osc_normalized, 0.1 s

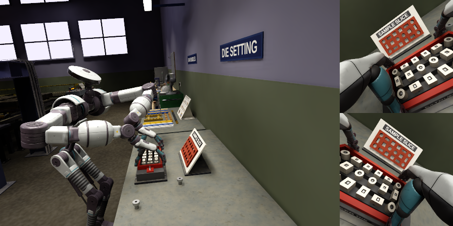R 688 -376 931, 1 1 -100, 97 25 1, 119, tips 21 -30 144, 29 137 150, 5 136 152. L 630 -149 931, 1 -1 -100, -97 -25 -1, 119, tips 22 28 144, 30 -140 149, 5 -137 153. Base. Camera 1044 -1515 1497, -18 96 -22, 98 17 -8

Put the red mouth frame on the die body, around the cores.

[0.000, 0.001, 0.003, 0.000, 0.000, 0.000, -1.00, -0.005, -0.003, -0.008, 0.000, 0.000, 0.000, 0.000, 0.000, 0.000, -0.001, 0.001, 0.002, 0.000, 0.000, 0.000, -1.00, 0.003, 0.010, -0.003, -0.001, -0.008, -0.009, -0.001, -0.007, -0.006, 0.000, 0.000, 0.000]
